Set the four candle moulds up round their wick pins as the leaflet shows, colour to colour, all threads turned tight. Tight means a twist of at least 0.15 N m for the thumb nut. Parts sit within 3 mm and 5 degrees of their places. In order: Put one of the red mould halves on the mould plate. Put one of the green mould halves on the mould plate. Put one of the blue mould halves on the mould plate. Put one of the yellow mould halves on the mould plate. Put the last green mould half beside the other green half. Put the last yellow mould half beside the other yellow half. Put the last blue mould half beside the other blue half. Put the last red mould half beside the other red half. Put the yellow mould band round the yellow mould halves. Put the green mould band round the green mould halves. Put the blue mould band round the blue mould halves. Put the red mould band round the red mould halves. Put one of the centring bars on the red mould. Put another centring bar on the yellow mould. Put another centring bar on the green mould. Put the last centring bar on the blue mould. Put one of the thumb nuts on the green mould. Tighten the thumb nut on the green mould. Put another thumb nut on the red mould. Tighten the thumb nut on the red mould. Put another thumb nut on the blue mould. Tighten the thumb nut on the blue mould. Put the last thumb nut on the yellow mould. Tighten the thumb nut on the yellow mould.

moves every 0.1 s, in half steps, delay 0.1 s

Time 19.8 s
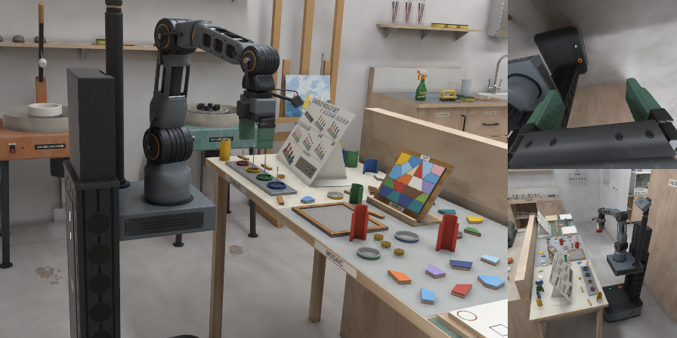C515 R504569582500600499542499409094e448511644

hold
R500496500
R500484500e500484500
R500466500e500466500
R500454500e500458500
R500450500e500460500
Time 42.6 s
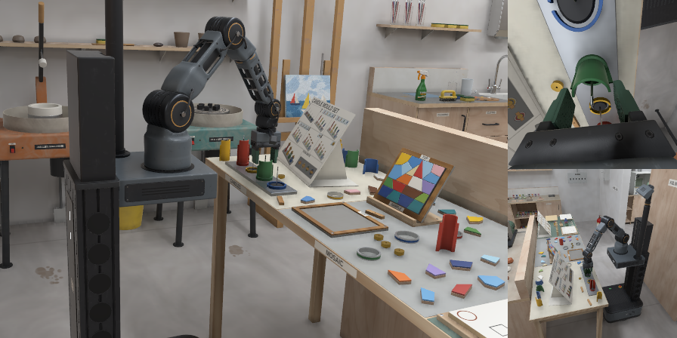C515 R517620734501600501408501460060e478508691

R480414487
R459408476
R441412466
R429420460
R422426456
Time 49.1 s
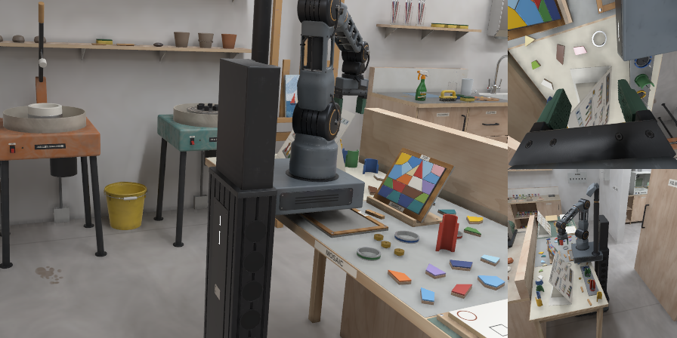C515 R583567706500600500406500465072e543487638

R511492513 B500500500
R523482528
R537476549
R547474566
R551476584500498500500
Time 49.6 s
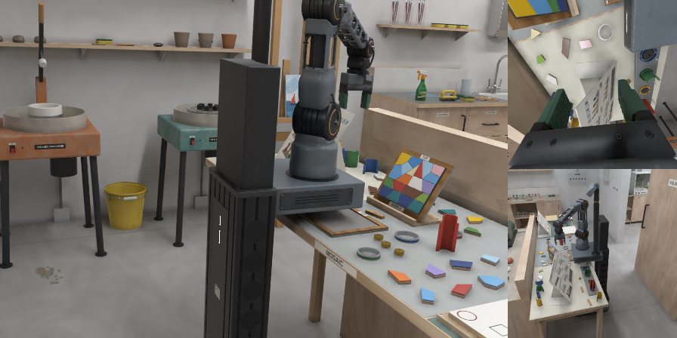C515 R589563714500600500406500465072e547486644

R554480599
R553492605500498500500
R550504606
R550520606501498498500
R547538602
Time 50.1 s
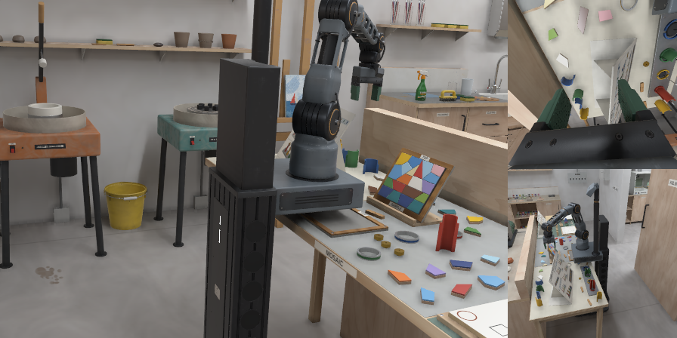C515 R603561741499600499407499464072e561489668

R543558593503498499500
R540574582
R536586569503498499500
R532596560501498498500
R529602552501498498500
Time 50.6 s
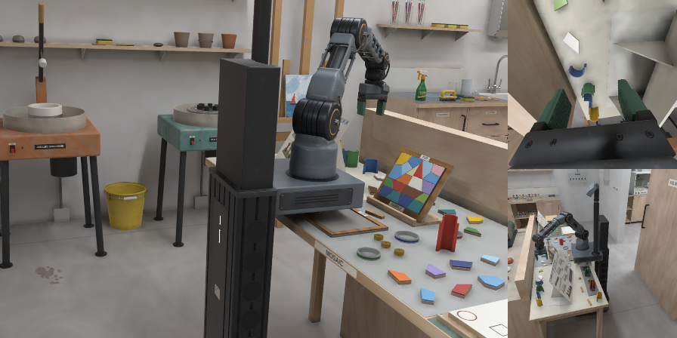C515 R614577762500600500407499462072e574504692

R526606545
R524608540502498501500
R522608535
R521600529501498498500
R516586522501498498500
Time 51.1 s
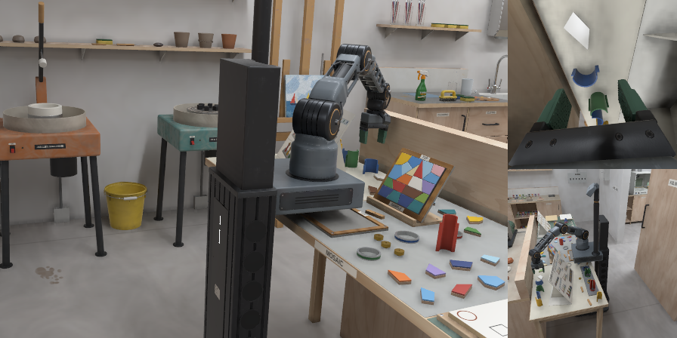C515 R622608775499600499408499461072e582524707

R509564514
R506544506
R504522502
hold
hold
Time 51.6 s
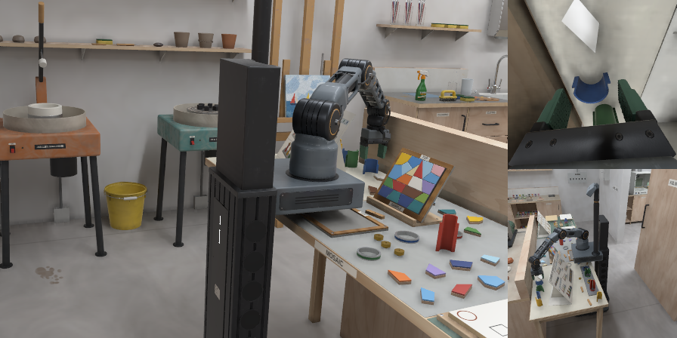C515 R624621778500600500408500460072e585536712

R498500499
R499502502
R498512512500506500500
R497524519502510501500
R497532514
R499532506500502500472
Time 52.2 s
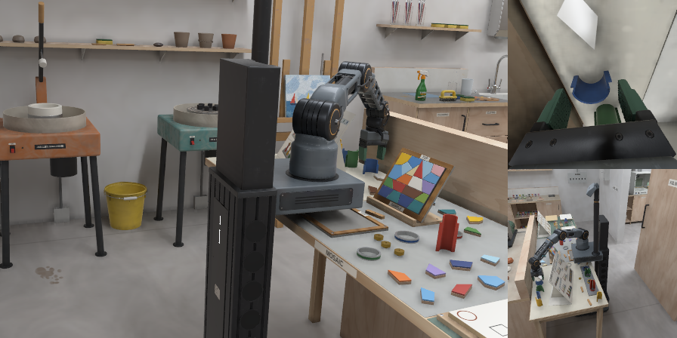C515 R623624781500600500407500463072e586540713

R499518502501502498500
R500506500
R501500498501500498500
hold
hold
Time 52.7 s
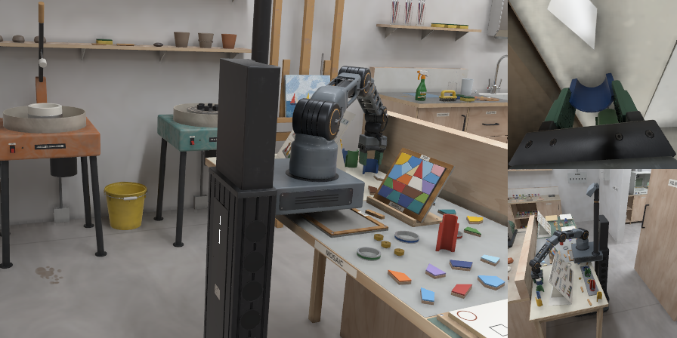C515 R623628781501600501406501465056e586542714

hold
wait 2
R500480500499496502500
R500458500499490502500
R498434499500474500500
R495420497500458500500
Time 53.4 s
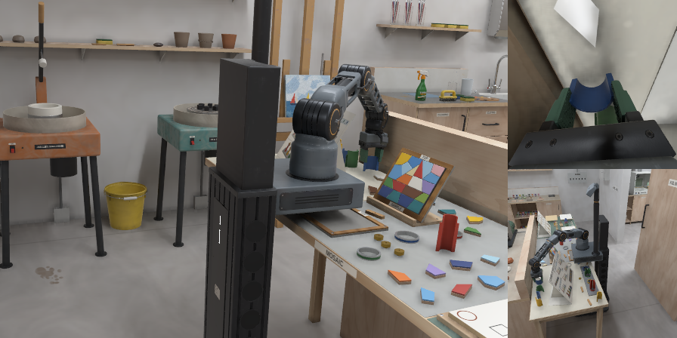C515 R623624781500600501408500461055e585540714

R487410495499446502500
R482408491499440502500
R477410488500438500500
R475416487500438500500
R471420487499438502500
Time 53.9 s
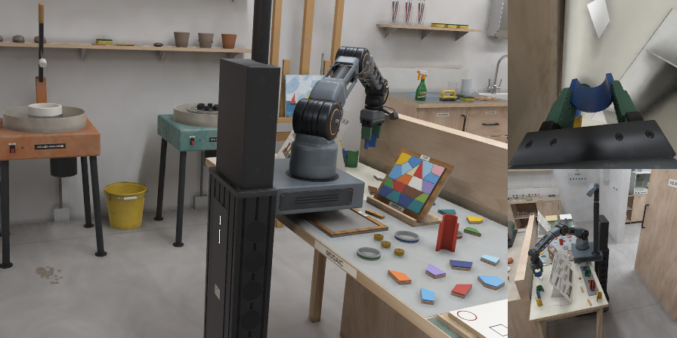C515 R619600779500600500439500421055e581525708

R469424486499438502500
R466426484500436500500
R464428483500436500500
R462432482499438502500
R459432483499438502500
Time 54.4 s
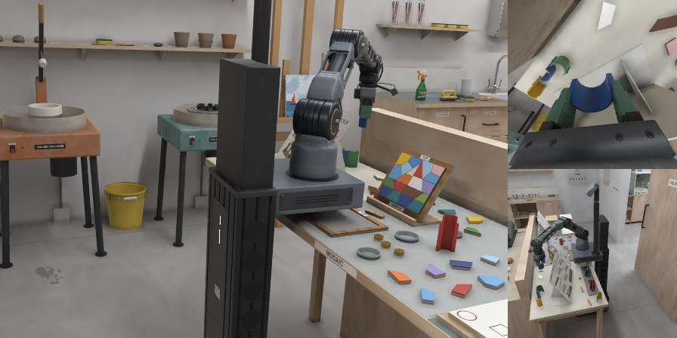C515 R611581776500600500488500401055e574512701

R458434482500438500500
R456438481500438500500
R453440482499438502500
R450442483499436502500
R443448483500438500500
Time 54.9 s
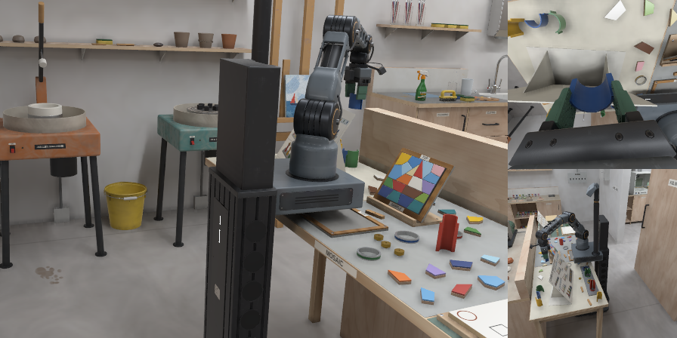C515 R598561770500600500552500415055e567502692

R436456484502438501500
R427478484499438502500
R423500484499438502500
R421514483500438500500
R423522479500438500500
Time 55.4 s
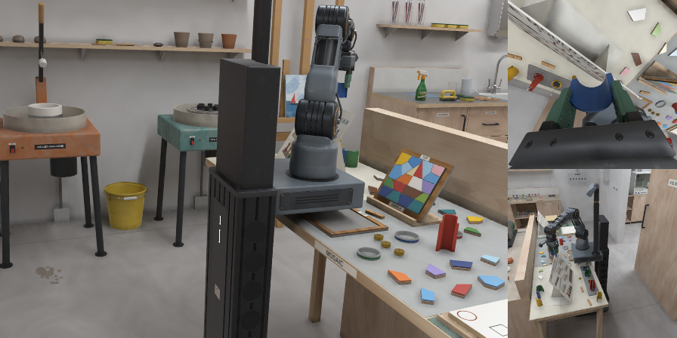C515 R580553766500600500591500459055e558495684

R422524476502436501500
R421524474501438503500
R417524469499438502500
R414524470500438500500
R420524471500444500500
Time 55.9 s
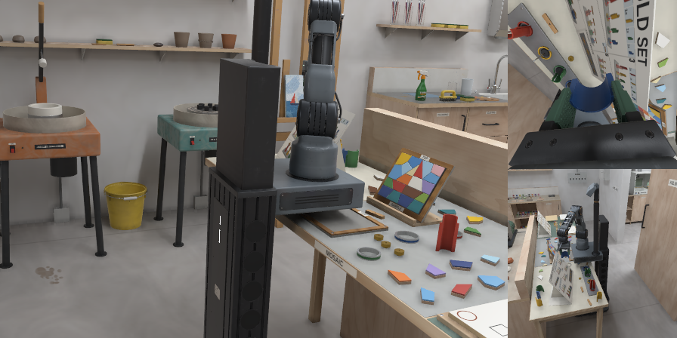C515 R560559760500600500599500513055e551491677

R430522474499452502500
R448520479499464502500
R465516486499476502500
R483510493
R496504498500498500500
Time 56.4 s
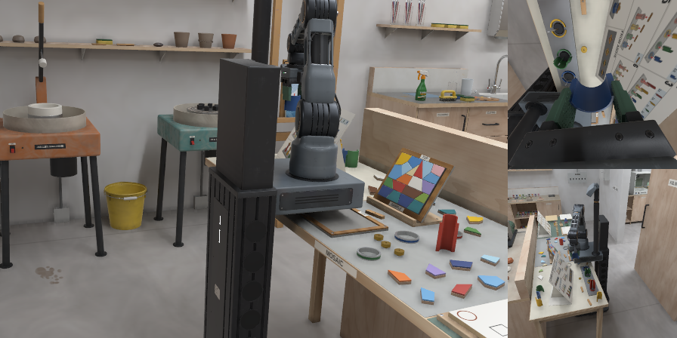C515 R541565753500600500583500555055e547490673

hold
hold
R500498500
B497500496
B491500488
B485500479
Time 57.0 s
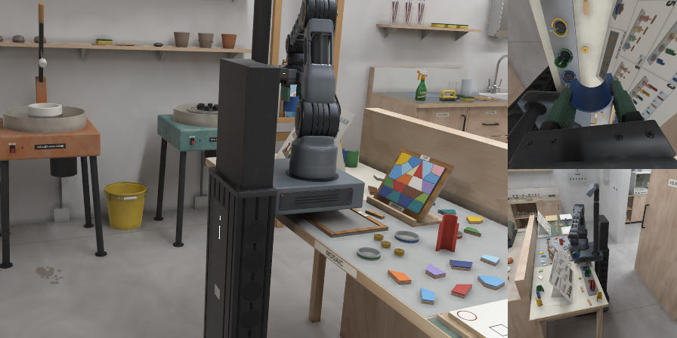C515 R540566752500600500582500557055e547490673

B479501471
B473501463
R501500498 B467501456
B462502450
B458502443
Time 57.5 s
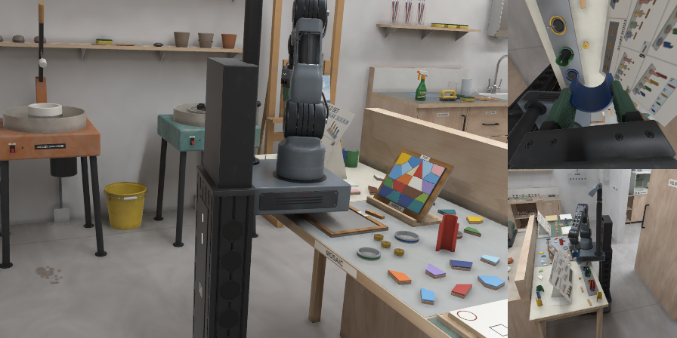C515 R541566747500600500588500547055e538490667

R502500501 B453503437
B450503432
B447504429
B444504425
B442504422
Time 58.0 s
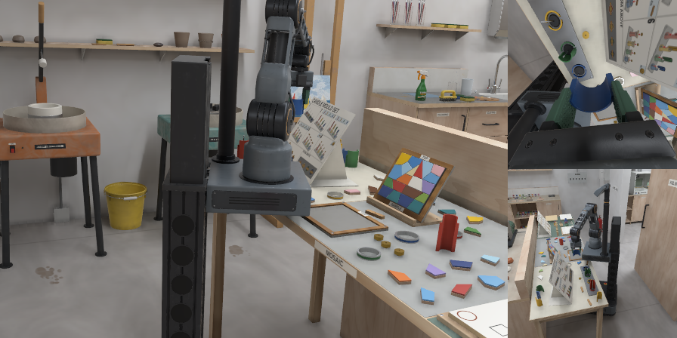C515 R541566735500600500597500523055e519490659

B441504422
B441505420
R501500498 B441505419
B441505421
B442504425
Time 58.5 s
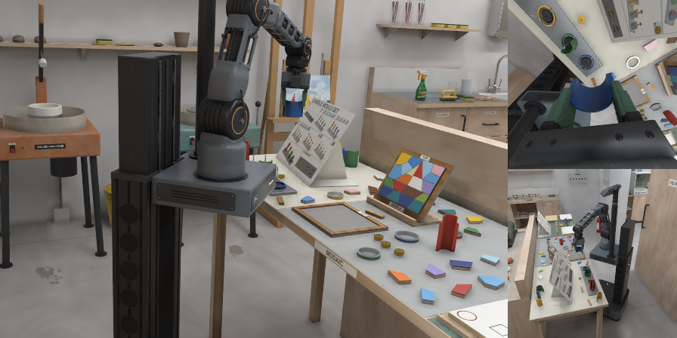C515 R538566721500600500600500492055e493490656

R501500503 B444504426
B447504428
B451504434
B455503440
B459503445
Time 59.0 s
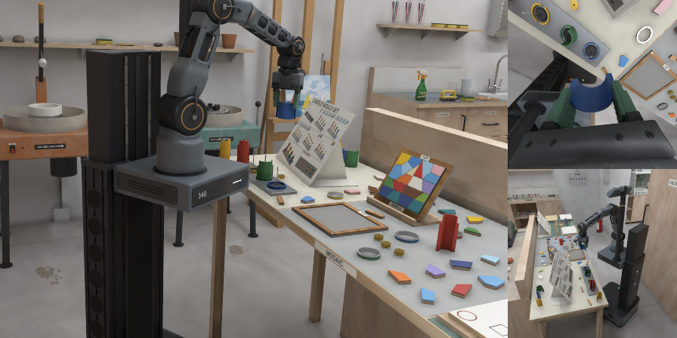C515 R531566712500600500594500467055e469490660

B463503451
R500500500 B468502458
B474502468
B480501475
B486501482
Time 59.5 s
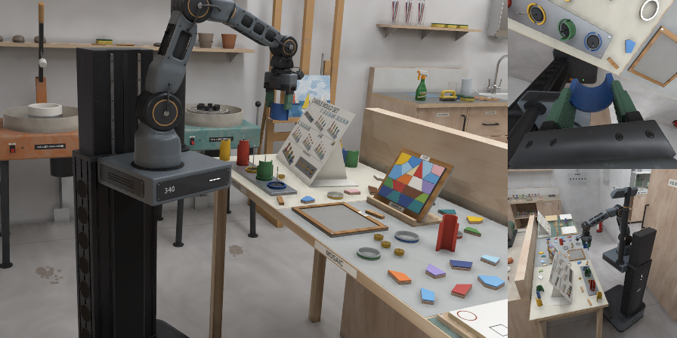C515 R524566705500600500586500448055e454490667

R499500502 B492501491
hold
hold
R501500498
hold
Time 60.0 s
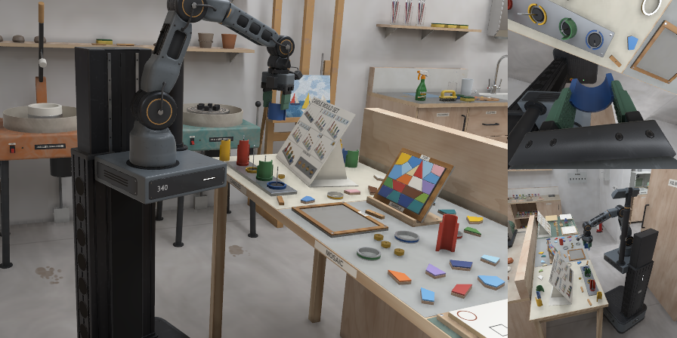C515 R522566706500600500584500446055e451490669

hold
hold
hold
hold
hold
